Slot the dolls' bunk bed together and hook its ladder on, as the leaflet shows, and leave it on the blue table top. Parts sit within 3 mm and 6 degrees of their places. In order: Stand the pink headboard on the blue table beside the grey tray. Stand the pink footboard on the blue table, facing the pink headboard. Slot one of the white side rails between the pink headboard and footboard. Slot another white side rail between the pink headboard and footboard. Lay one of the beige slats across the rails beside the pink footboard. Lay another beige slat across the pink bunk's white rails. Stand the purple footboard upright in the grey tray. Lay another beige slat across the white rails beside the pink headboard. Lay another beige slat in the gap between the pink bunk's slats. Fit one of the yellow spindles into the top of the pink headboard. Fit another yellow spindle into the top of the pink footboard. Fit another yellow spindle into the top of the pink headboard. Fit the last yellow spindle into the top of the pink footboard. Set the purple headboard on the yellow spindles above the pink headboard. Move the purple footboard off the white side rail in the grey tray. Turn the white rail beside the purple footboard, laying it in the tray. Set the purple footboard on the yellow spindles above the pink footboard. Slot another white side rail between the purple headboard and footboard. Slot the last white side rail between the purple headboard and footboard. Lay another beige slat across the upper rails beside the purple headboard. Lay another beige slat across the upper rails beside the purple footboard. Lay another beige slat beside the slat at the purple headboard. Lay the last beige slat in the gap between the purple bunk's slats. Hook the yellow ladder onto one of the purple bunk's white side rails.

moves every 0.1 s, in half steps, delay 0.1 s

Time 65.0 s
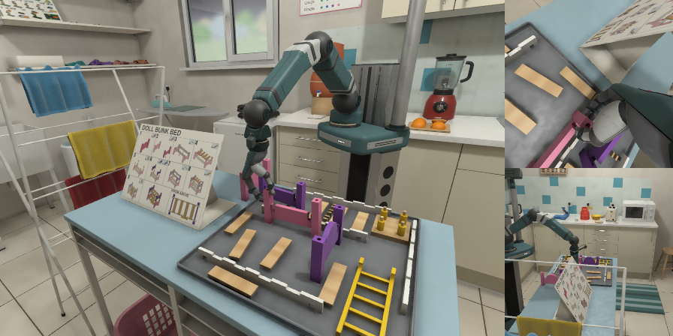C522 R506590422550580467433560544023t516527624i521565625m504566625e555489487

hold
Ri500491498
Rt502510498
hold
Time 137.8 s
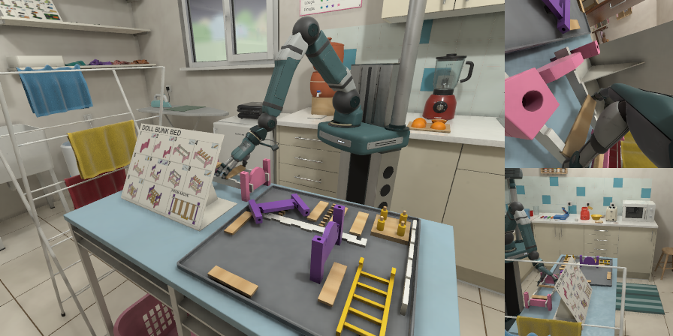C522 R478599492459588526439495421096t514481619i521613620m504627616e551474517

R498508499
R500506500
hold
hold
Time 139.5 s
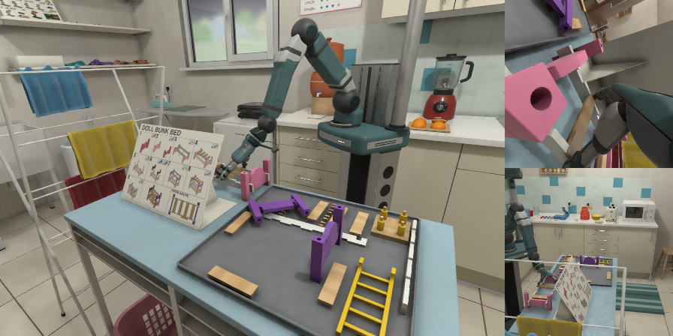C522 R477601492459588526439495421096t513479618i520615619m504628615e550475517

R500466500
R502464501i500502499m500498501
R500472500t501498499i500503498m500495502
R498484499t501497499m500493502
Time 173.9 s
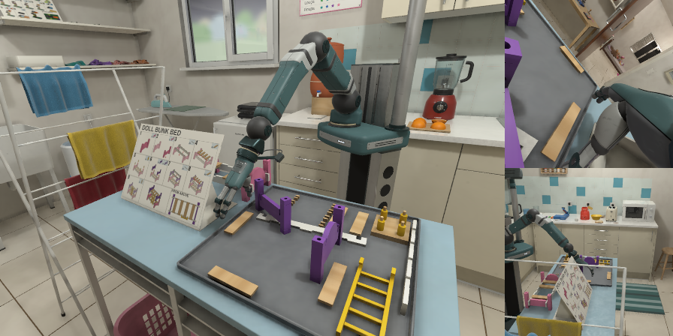C522 R484601419487599508444499417096t515477617i521617617m504618618e551492487

R501520503
R499506502
R500500500
R500500500
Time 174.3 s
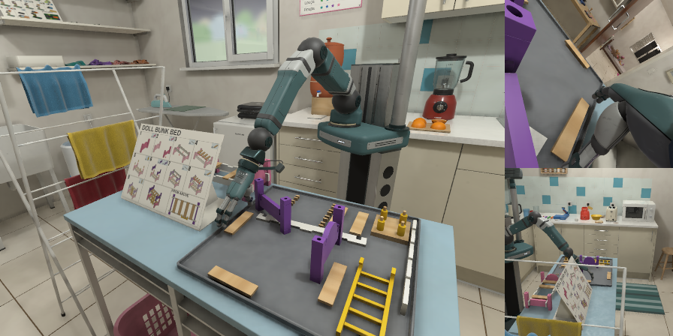C522 R484605419486599508444499417096t515477617i521617617m504618618e550494487

R500502500
R500516500
R502530501
R500530500
R500522500
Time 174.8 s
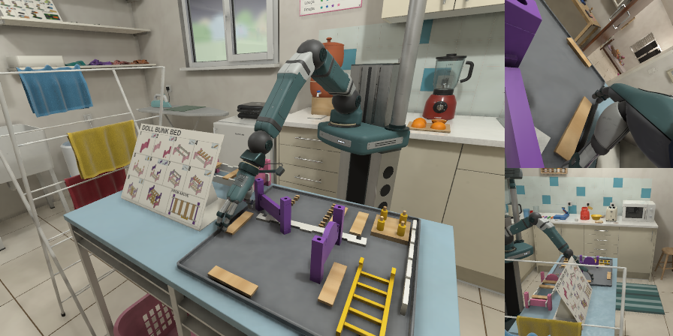C522 R484608419487599508444499417096t515477617i521617617m504618618e550496486

R500512500
hold
hold
hold
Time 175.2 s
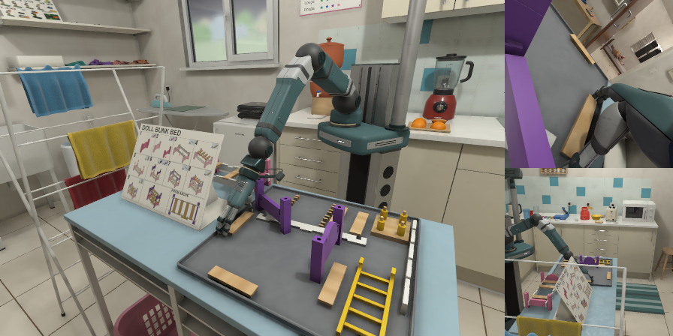C522 R484612419487599508444499417096t515477617i521617617m504618618e549498485

Rt500505503i500496503m500496503
hold
Ri500495503m500496503
Rt500501500i500499500m499500500
Ri500497501m500500499
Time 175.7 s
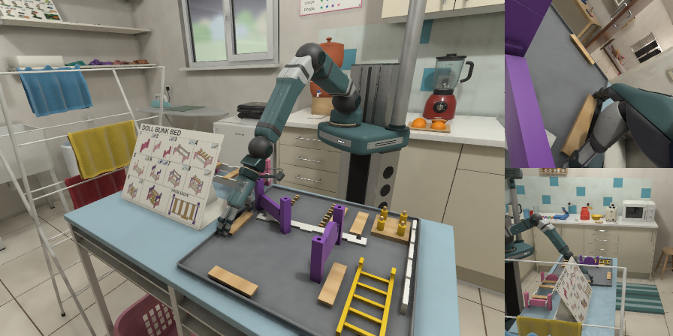C522 R484611419486599508444499417096t515480619i521615619m504614621e549498485

Rt500505501i500495502m500499500
Rt500507503i500493503m500497501
hold
Rt501507503m500498501
Rt501509502i499492503m500497501
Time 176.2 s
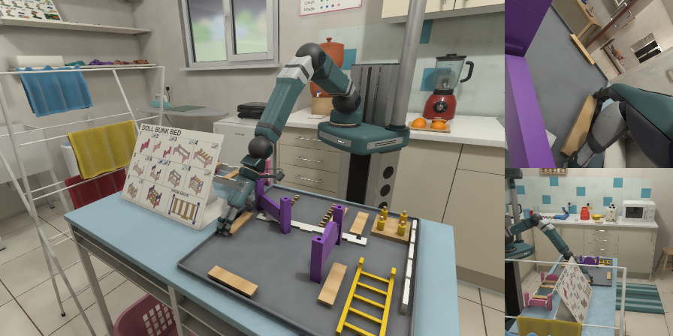C522 R484611419486599508444499417096t514481619i521613620m504612621e549498485

hold
Rt500509503
hold
Rt500507502m500506498
hold
Rm501506498
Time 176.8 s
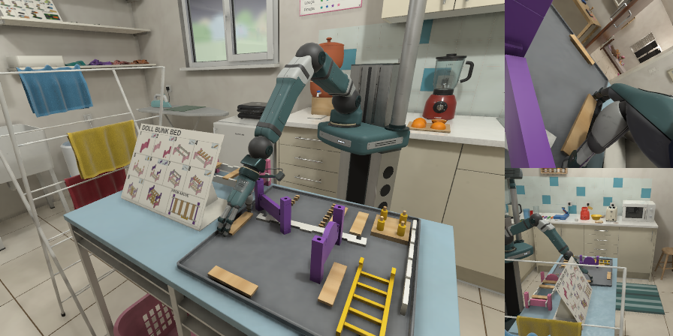C522 R484611419486599508444499417096t515483620i521614619m504613621e549498485

Rt500506502m500506498
Ri500490504m500506498
Rm500506498
Rm500505498
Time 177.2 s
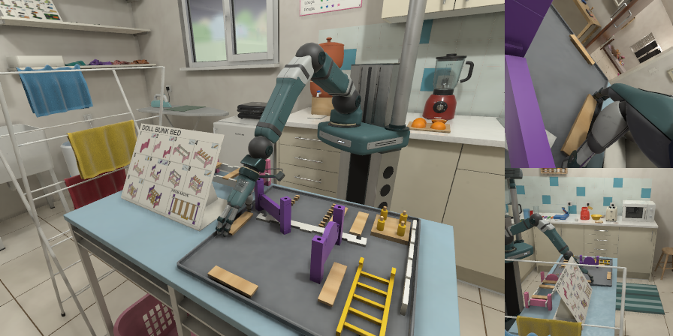C522 R484611419486599508444499417096t515482619i521614620m504621619e549498485

hold
hold
hold
R499474502
R499446502
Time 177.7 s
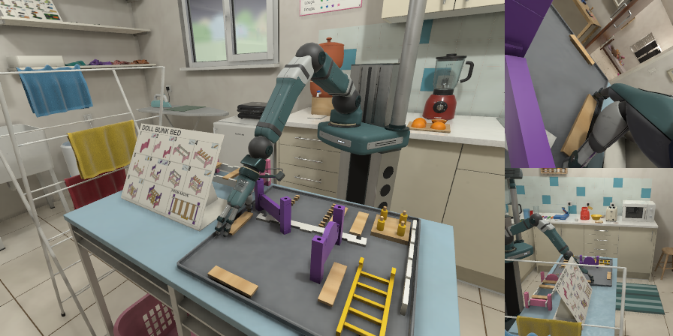C522 R484611419486599507444499417096t515482619i521614620m504625617e549498485

R501420503
R501404503
R504398506
R509398515502498501500
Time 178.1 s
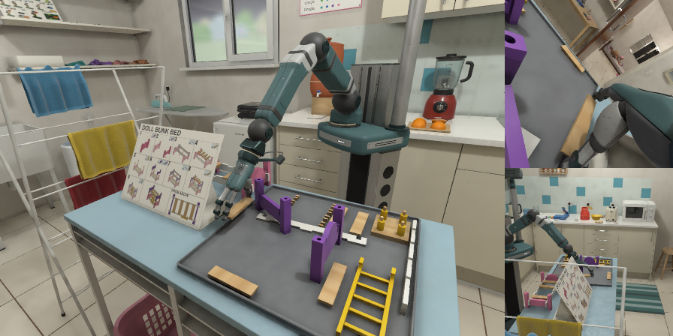C522 R484593419486599507444498417096t515481619i522613620m504625617e555485491

R520406535501498503500
R533420555500498504500
R543442573502498505500
R548464581502498505500
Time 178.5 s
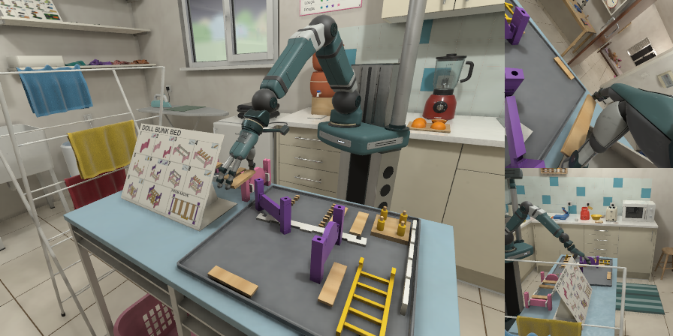C522 R488575426484598508445497416096t515481619i522613620m504625617e563474500

R548482581502498505500
R544494575504498506500
R536502570504498506500
R525508569504500506500
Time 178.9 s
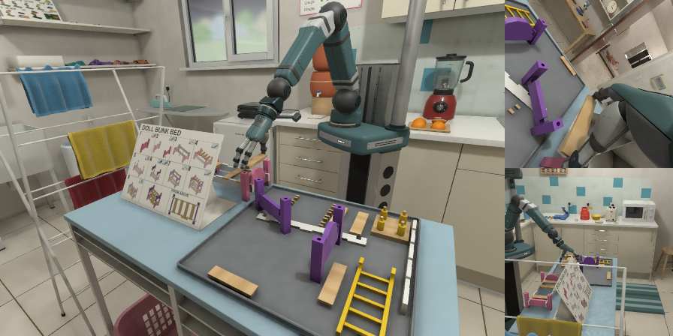C522 R499570443478597508447495415096t515481619i522613620m504625617e573464512

R509516580504502510500
R493522593505504513500
R474528596507506514500
R455532590508506517500
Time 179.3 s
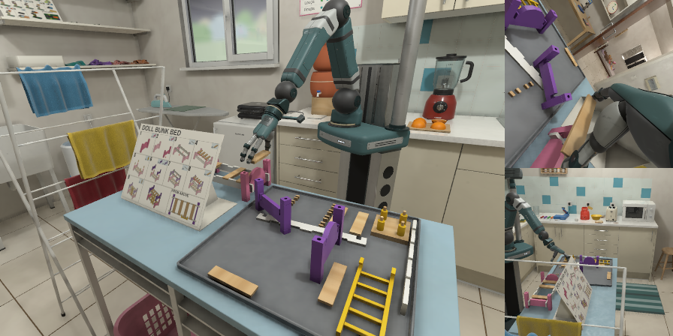C522 R501573461471595511447493416096t515481619i522613620m504625617e578461519

R441536583508506517500
R431536579508508517500
R427536575511508515500
R424538572511506515500
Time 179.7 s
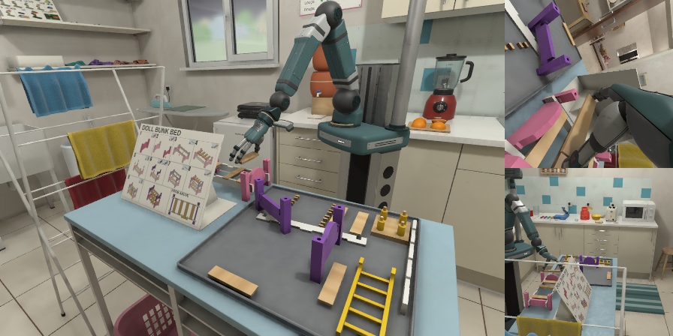C522 R490580479461590517443491418096t515481619i522613620m504625617e570463520

R421538568511506515500
R422536567511506515500
R428532561512504514500
R439530552511504511500
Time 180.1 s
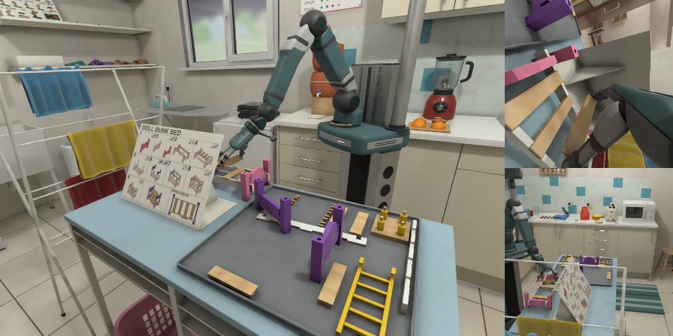C522 R473588493452584526440491420096t515481619i522613620m504625617e557469521

R460528533508502508500
R482528516
R496518505501500503500
hold
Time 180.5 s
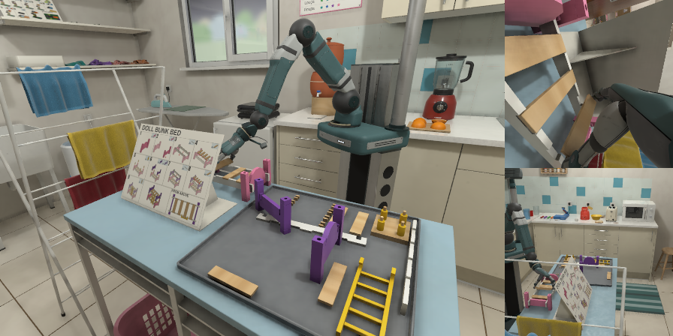C522 R464594501449580532440493421096t515481619i522613620m504625617e548475521

hold
R499504502499500502500
R499512502500500504500
R500514500500500504500
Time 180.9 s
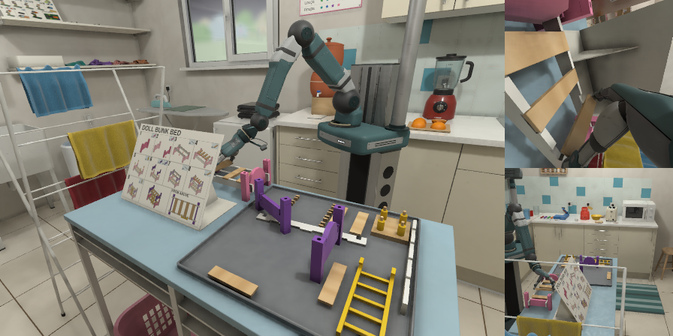C522 R464595501447579532440492421096t515481619i522613620m504625617e547476521

R502514501499500502500
R502508501500500500500
R502506501501500498500
R499504502502500496500
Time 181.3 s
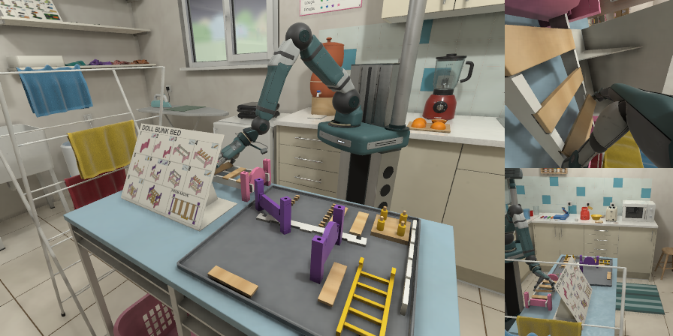C522 R464598501446578531440490421096t515481619i522613620m504625617e545478521

R499502502
R500500500501500498500
R500500500501500498500
R500500500501500498500
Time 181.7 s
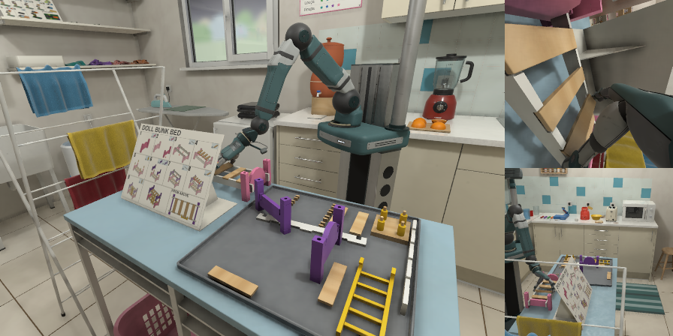C522 R464598501448579532440493420096t514481619i522613620m504625617e545478521

R500502500502500496500
hold
R500500500499500497500
R500502500500500496500
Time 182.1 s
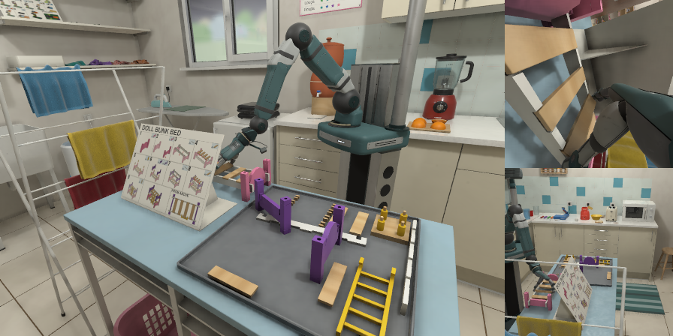C522 R464599502449580533440494420096t514481619i522613620m504625617e545478521

hold
R501504498
R502508496
R501510498
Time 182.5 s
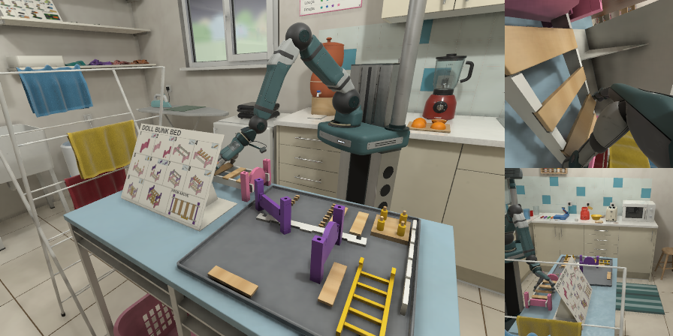C522 R464599501451581533440495420096t514481619i521613620m504625617e545479520

R498508499
hold
R500502500
hold
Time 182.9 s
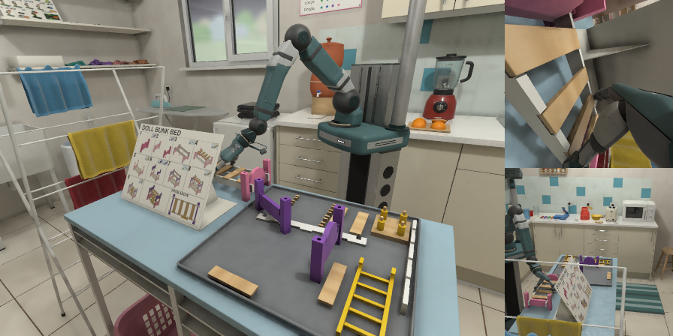C522 R464601501451581533440495420096t513481619i521613620m504626617e544479520

hold
Rt501506502i500494502m500501500
Rt500502501i500498501
Rt500499499i500501499m500501499
Rt500498499i500502499
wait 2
R499482502
R499466502
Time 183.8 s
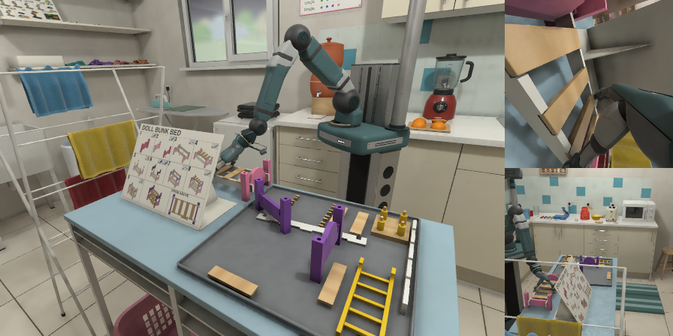C522 R464601501451581533440496420096t513479618i521615619m504626616e544479520

R502464501t501500500i500502498m500497501
R500472500t501499499m500495501
R500484500t501498499m500494502
Rt501498499m500495501
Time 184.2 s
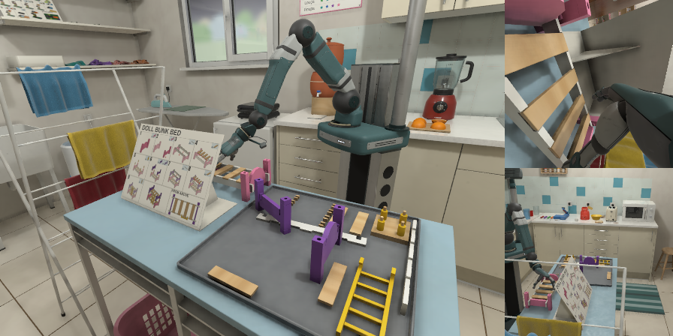C522 R464594501450581533440495420096t514478617i521617617m504622617e549475522

Ri501500500m500497501
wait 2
Rt500501501i500499502m500499501
Rt500504503i500495504m500496503
Rt503508505i500491506m500492505
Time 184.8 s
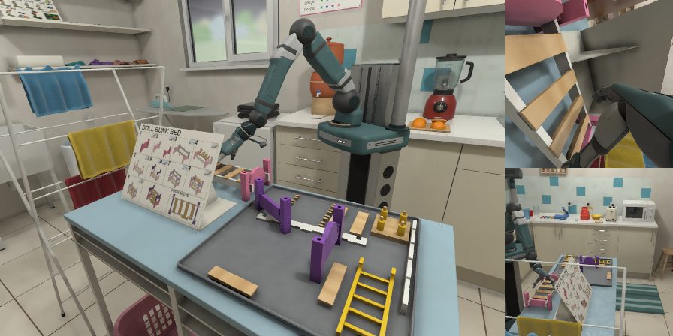C522 R464593501451581533440495420096t515476617i521617617m504618618e549475522

Rt503510505i500490505m500490505
Rt501508504m500492504
Rt498505502
Rt498502501
